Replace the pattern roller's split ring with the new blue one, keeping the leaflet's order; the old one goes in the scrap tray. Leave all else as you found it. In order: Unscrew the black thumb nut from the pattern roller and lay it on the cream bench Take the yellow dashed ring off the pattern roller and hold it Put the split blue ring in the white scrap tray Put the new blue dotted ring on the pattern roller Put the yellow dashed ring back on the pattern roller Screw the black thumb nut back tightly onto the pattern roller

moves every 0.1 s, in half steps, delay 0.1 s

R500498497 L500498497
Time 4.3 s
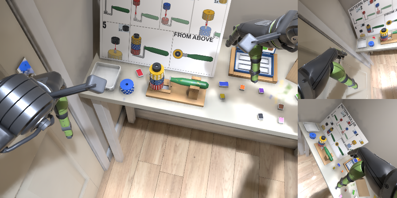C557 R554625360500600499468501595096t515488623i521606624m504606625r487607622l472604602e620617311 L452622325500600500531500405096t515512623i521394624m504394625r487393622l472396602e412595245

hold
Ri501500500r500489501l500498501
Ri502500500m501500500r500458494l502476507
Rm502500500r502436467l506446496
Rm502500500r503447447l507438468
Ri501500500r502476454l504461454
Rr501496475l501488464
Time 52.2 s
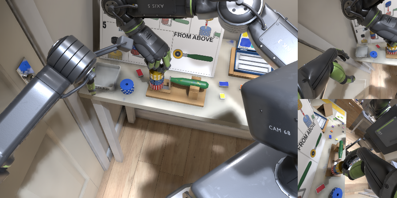C557 R502658384500600499592500461019t516529624i524564625m506564625r490541557l478541551e547597372 L459634353500600501542501409062t515492625i524415625m506415625r490460566l479461560e429601268

R503496500501390499500e516496513
R501496499501392499500e528500522
R501494499500394500500t500518494i498491497m500490496r499501499
R500494500500392500500
R501496499501392499500e548460517
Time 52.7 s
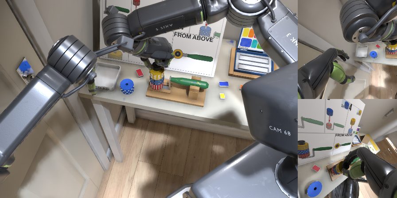C557 R503658384500600500581500559019t515529624i524564625m506564625r490542556l478542551e556592377 L459634354500600501542501409062t515492625i524415625m506415625r490460566l479461560e429601268

R503496500501392499500t500519494m500489496
R503494500500392497500
R503496500499392499500
R503496500499394499500
R503498500499392499500
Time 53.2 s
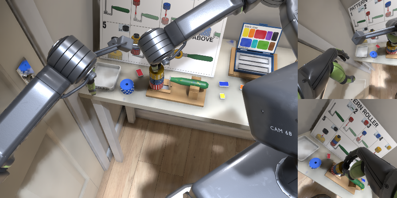C557 R503658384501600500492500600019t514529624i523563625m506564626r489543556l478542550e576587385 L459634353500600501542501409062t515492625i524415625m506415625r490460566l479461560e429601268

R503498500500394500500
R503500500500394500500
R503500500499400499500e577524516
R503500500499410499500t502518495i499492498m500489495
R501500501497420500500
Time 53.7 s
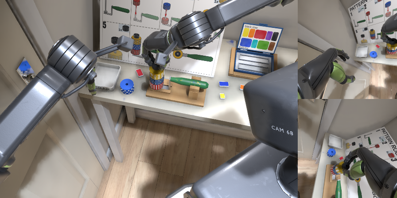C557 R503657384501600501413501550019t514529624i523563625m506564626r489543556l478542550e597592390 L459634354500600501542501409062t515492625i524415625m506415625r490460566l479461560e428602268

R501500501497434500500
R501498501499452501500
R501498499499470501500t503517495i499494498m500490496
R501500499500484500500t502516495i499495498m500491496
R501496499t502511497i500497499m500493497
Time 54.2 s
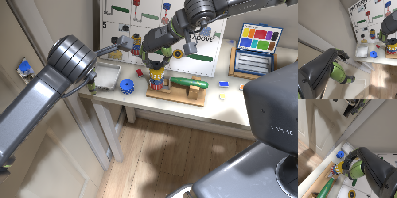C557 R503657384500600500400500505019t514529624i524562625m507564625r489543556l478542550e601598392 L459634354500600501542501409062t515492625i524415625m506415625r490460566l479461560e429602268

R501494499
R501490499i499496499m499493497
R501488499t501513497m499492497
R501488499
hold
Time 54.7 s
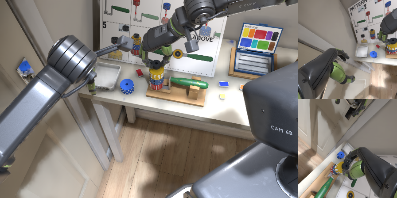C557 R503656384500600500400500504020t515528624i524563625m506564625r489543556l478542550e601597392 L459634354500600501542501409062t515492625i524415625m506415625r490460566l479461560e429601268

hold
hold
R504482499500522500500
R508466497500544500500e503454486
R521462490500556500500e507446482
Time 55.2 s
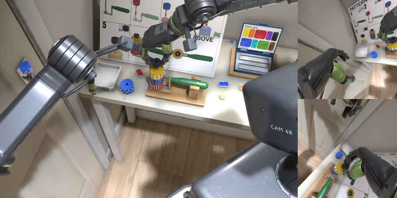C557 R503652384501600500402501520019t515529624i523563625m506564625r489543556l478542550e601592390 L459634354500600501542501409062t515492625i524415625m506415625r490460566l479461560e429602268

R534470486501562501500t501515495i499494498m500491496e510452482
R547482481501572501500t501517495i499493498m500490496e508458483
R555492478499578501500e498460482
R558498475499580501500t502519495i499492498m499489496e484462482
R559498477500582500500e473462482
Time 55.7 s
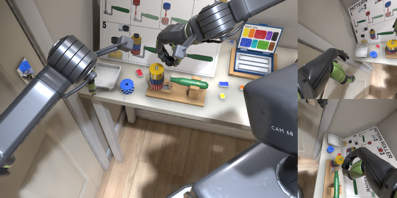C557 R516648379500600499435500576019t515529624i524563625m506564625r489543556l478542550e602581385 L459633354500600501542501409062t515492625i524415625m506415625r490460566l479461560e429601268

R559500477500582500500e463464481
R561500475500582500500t501517495i499493498m500490496e459466479
R561500475500582500500t501514495i499494498m500491496e459470479
R561498475499582499500t501512496i499495498m500492496e459474479
R561500475499582499500t501511497i499496499m500493497e464480482
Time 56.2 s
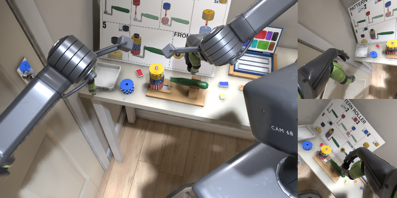C557 R531648373499600500506500600019t515529624i524563625m506563625r489543556l478542550e593572380 L459634354500600501542501409062t515492625i524415625m506415625r490460566l479461560e429601268

R561500475499582499500t501513497i499496499m500492497e470484485
R562500474499582499500t502519494i499493498m500490496e479488487
R562500474497582500500t502520494e490490490
R561500475497582500500i499491497m499488495
R561502475497578500500m499488496
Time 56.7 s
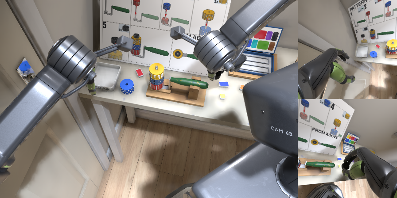C557 R547648367499600501573500568019t515529624i524563625m506564625r489543556l478542550e590569377 L459634354500600501542501409062t515492625i524415625m506415625r490460566l479461560e429601268

R552510478499552499500t501518495i498492498m499489496
R544522481499526499500
R528540486t501515496i499494498m500491496
R513556493t501511497i500496499m500492497e480524514
R506578497t501510498i500497499m500493498e462536519
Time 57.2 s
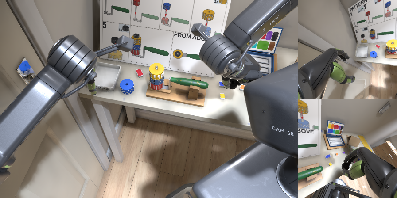C557 R556657363500600501588500548019t515529624i524563625m506563625r489543556l478542550e590572379 L459634354500600501542501409062t515492625i524415625m506415625r490460566l479461560e429602268

R501594499m500493497e451550524
R501598499t501511497i499496499e449558526
R501592499499500501500t501512497m500492497e455558520
R501574499m500493497
R503552497
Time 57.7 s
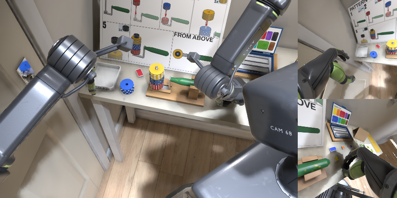C557 R556681363500600500588500548020t515528624i524563625m506563625r489543556l478542550e578586385 L459634354500600501542501409062t515492625i524415625m506415625r490460566l479461560e429602268

R503526497
R501508499t500510498i499497499
Rt500508498i499498499m500494498
Rr500500501l500500501
hold
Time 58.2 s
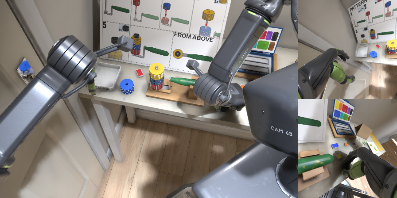C557 R556685363500600500588500548020t515528625i523563625m507563625r489543556l478542551e576589386 L459634354500600501542501409062t515492625i524415625m506415625r490460566l479461560e429602268

R503500500t500510498
R503502500t500511497i500496499m499493497
R503504500r500501499
R501504499
R501504499
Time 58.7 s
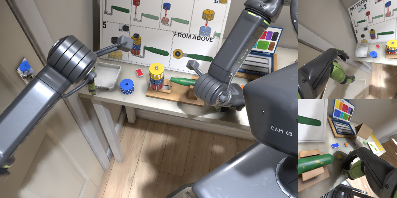C557 R556686363500600500588500548020t515528624i524563625m506563625r490543556l478542551e576590386 L459634354500600501542501409062t515492625i524415625m506415625r490460566l479461560e429602268

R501504499t501512497
R501504499
Rm500492497
hold
Rt501514496i499495499
hold
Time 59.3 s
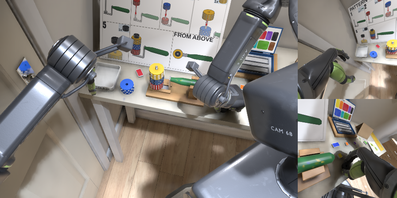C557 R556687363500600500588500548019t515528624i524563625m506563625r490543556l478542551e575590386 L459634354500600501542501409062t515492625i524415625m506415625r490460566l479461560e429602268

hold
Rm500491497
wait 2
R503498500t500507498i499497499m500495498
R503496500t499500500i500499500m499500500
Rt500498500i500502500m500502500
Rt500496500i500505500m500504500
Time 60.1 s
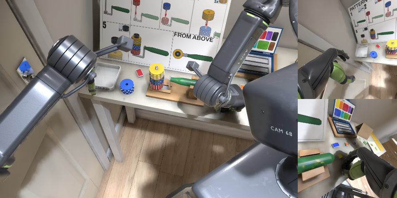C557 R556686363500600500588500548022t515527624i524563625m506565626r490543556l478542551e575590386 L459634354500600501542501409062t515492625i524415625m506415625r490460566l479461560e429602268

R501496499t501490500i500512500m500511500r500499502l500500501
R501490499500498500500t500480500i500521500m500521499r500498506l501497503
R501474499500494500500t500484500m500517500r500499504l501499503
R503454500500486500500t500490500r500497504l501498505
R503430500500474500500i500503500r500498504l501499504
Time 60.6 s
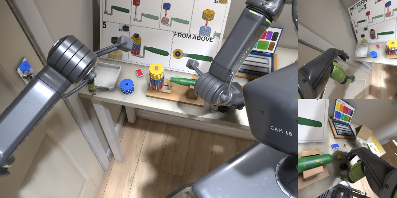C557 R556681363500600500585500552061t515509624i524585625m506585626r490541561l478540555e578586385 L459634354500600501542501409062t515492625i524415625m506415625r490460566l479461560e429602268

R499412501500462500500r500499505l501499504
R490412504501456499500l500500502
R479420507501458499500r500500502l500500502
R465434513500460500500r500500501
R449446520500460500500e517472483
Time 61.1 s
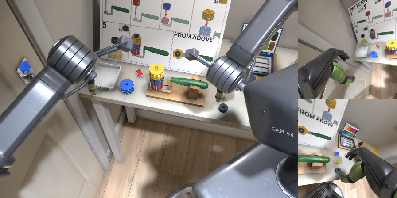C557 R551660365500600500560500580062t515508625i524585626m506585626r490540566l478539559e588573380 L459633353500600501542501409062t515492625i524415625m506415625r490460566l479461560e429602268

R435460526501458499500
R421468529501454499500
R414474533500450500500
R410476535500448500500
R407476538500448500500
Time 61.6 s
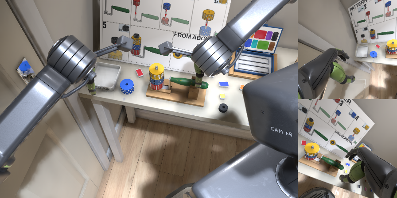C557 R532652372501600500524500597062t515508625i524585626m506585626r490540566l478539560e587571378 L459634354500600501542501409062t515492625i524415625m506415625r490460566l479461560e429602268

R408478536501450501500
R411480533501450501500e484510504
R420482530500454500500e486510503
R437486525501464501500e489512506
R453496519500474503500e490514507
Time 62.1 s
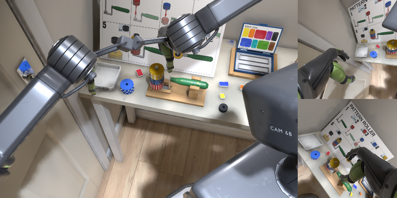C557 R507647382501600500478500597062t515508625i524585626m506585626r490540566l478539560e582575380 L459634354500600501542501409062t515492625i524415625m506415625r490460566l479461560e429602268

R472510512500486503500
R486522506
R496518501
R500510500500500500500
hold
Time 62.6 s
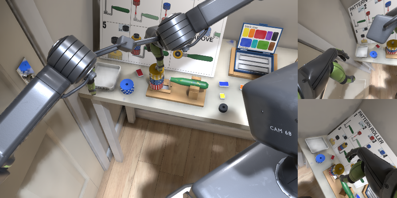C557 R502650384500600500472500596062t515508625i524585626m506585626r490540566l478539560e579578381 L459634354500600501542501409062t515492625i524415625m506415625r490460566l479461560e429602268

hold
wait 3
R504516499
R506532497
R504544496
R503544497
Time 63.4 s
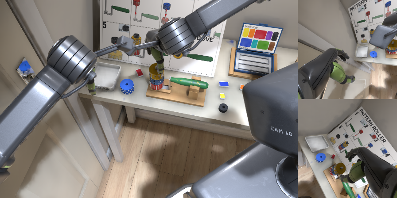C557 R503655384501600500472500596062t515508625i524585626m506585626r490540566l478539560e578580382 L459634354500600501542501409062t515492625i524415625m506415625r490460566l479461560e429602268

R503540497
R501530499
R503518500
R503508500
hold
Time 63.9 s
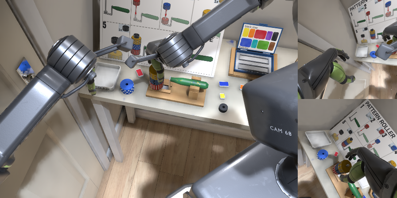C557 R503664384501600500472500596062t515508625i524585626m506585626r490540566l478539560e576584383 L459634354500600501542501409062t515492625i524415625m506415625r490460566l479461560e429602268

hold
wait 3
Rt500512500i500488500m500488500
hold
Rt500511500i500489500m500493500
Rt500503500m500496500
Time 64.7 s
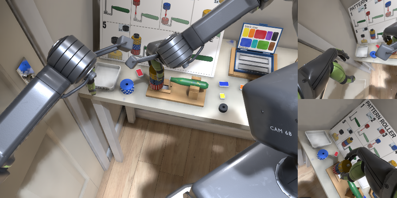C557 R503664384501600500472500596043t515517625i524575626m506576626r490540566l478539560e576584383 L459634354500600501542501409062t515492625i524415625m506415625r490460566l479461560e429602268

Rt500506499i499496499m500495498
Rt501522495i498489498m500487496r500500497l501500498
Rt503536488i498482495m500482493
Rt503533490i498485496m500484495r500500497l501500497
Rt503529491i499484496r500500497l501500497
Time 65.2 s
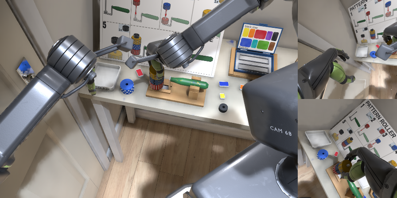C557 R503664384501600500472500596039t515519624i524573625m507574625r490540563l479539558e576584383 L459634354500600501542501409062t515492625i524415625m506415625r490460566l479461560e429602268

Rt502525494i498486497m499486496
Rt501520496i499489498m499488497r500500497l501500498
Rt501515497i499492499m499491498r500500497l500500498
Rt501511498i499494499m500493498l500500498
R503490500t501507499i499496499m500495499r500501497l500500498
R504472499t500506499i499497499l500501499 L503496500
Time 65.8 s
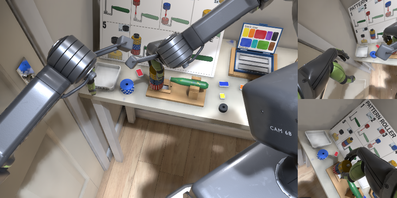C557 R503664384501600500472500596041t515517624i524573625m506574625r490540559l479539553e576584383 L459634354500600501542501409062t515492625i524415625m506415625r490460566l479461560e429602268

R504452499500498500500t500510499i500495500m500494499
R504438499500492500500t501515498i499493499m500492498r500502499l500501499
R508438500500484500500t501520496i499491498m500490497l500501499
R518450501500474500500t501519496
R537468503500462500500t501516497i499493499m500492498r499501499l500501499 L514502506500504500500
